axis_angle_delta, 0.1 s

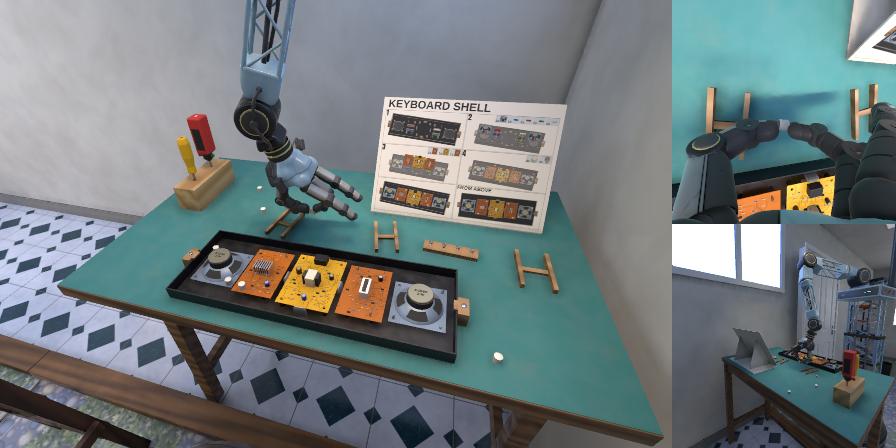R 653 -12 53, 26 -19 -95, 17 -95 24, 10, tips 0 -18 158, 30 115 165, 0 15 160, -30 115 164. Base. Camera 87 -413 523, 69 41 -60, 48 -88 -4

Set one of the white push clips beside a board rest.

position: 1.6 -0.8 -2.7; rotation: -0.32 -0.92 0.23 0.3; gripper: 0.7; thumb: 0.0 0.1 -0.1; index: 0.0 0.0 0.0; middle: 0.0 -0.1 0.0; ring: 0.0 0.0 0.0
base: 0.0 0.0 0.0
